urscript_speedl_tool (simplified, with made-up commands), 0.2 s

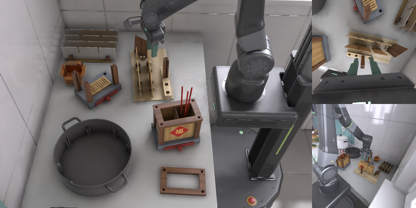R -4 907 949, 0 100 0, -38 0 92, 33. Camera 1893, 1 79 61, 100 -1 0

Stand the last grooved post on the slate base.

speedl(in_tool([-0.181, -0.028, 0.026, 0.02, -0.02, 0.23]), a=5)
rq_move(178)
